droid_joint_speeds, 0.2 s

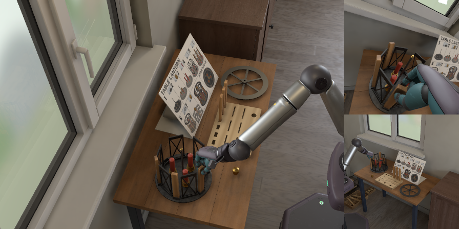R joints 10 42 43 96 -88 44 117, 636 155 179, 17 20 -97, 86 -51 5, 1, tips 16 35 124, 17 57 126, 7 45 63, -10 42 56, -22 42 51. Torso joints 595. Base. Camera 411 1055 1631, 22 -60 -77, -96 -28 -5

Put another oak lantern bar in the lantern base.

[0.00, 0.00, 0.00, 0.00, 0.00, 0.00, 0.00, 1.00, -0.007, -0.001, -0.005, 0.000, 0.000, 0.000, 0.000, 0.000, 0.000, 0.000, 0.000, 0.000, 0.000, 0.000, 0.000, 0.000, 0.000, 0.000, 0.00]
